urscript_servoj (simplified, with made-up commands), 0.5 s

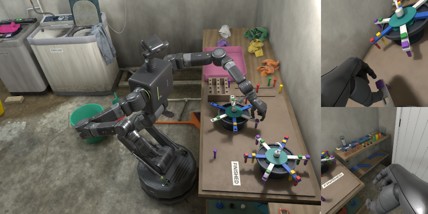R joints 107 127 -82 136 88 -58 66, 302 -438 270, 44 48 -76, 75 -66 1, 23, tips 14 20 124, 15 74 125, 7 43 74, -10 41 66, -21 40 60. L joints 101 25 -107 69 77 -50 45, 664 129 140, 0 0 -100, -99 14 0, 19, tips 15 -22 125, 15 -70 126, 6 -42 72, -10 -40 64, -22 -40 58. Torso joints 286. Base. Camera 862 -1132 1352, -44 61 -66, 86 50 -12
right: servoj([1.8692, 2.2115, -1.4348, 2.3656, 1.5353, -1.0047, 1.1600])
right: rq_move(193)
right: set_thumb([0.014, 0.020, 0.124])
right: set_index([0.015, 0.074, 0.125])
right: set_middle([0.007, 0.043, 0.074])
right: set_ring([-0.010, 0.041, 0.066])
right: set_little([-0.021, 0.040, 0.060])
left: servoj([1.7605, 0.4356, -1.8754, 1.2012, 1.3371, -0.8783, 0.7825])
left: rq_move(205)
left: set_thumb([0.015, -0.022, 0.125])
left: set_index([0.015, -0.070, 0.126])
left: set_middle([0.006, -0.042, 0.072])
left: set_ring([-0.010, -0.040, 0.064])
left: set_little([-0.022, -0.040, 0.058])
set_torso([0.286])
set_base([0.000, 0.000, 0.0000])

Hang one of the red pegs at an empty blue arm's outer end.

right: servoj([1.8679, 2.2121, -1.4404, 2.3665, 1.5309, -1.0006, 1.1606])
right: rq_move(192)
right: set_middle([0.007, 0.043, 0.075])
left: servoj([1.8195, 0.6733, -1.8774, 1.3457, 1.3895, -0.8781, 0.6528])
left: rq_move(209)
left: set_thumb([0.015, -0.024, 0.125])
left: set_index([0.015, -0.069, 0.125])
left: set_middle([0.006, -0.043, 0.074])
left: set_ring([-0.010, -0.040, 0.066])
left: set_little([-0.021, -0.039, 0.059])
set_torso([0.288])
set_base([0.000, 0.000, 0.0003])
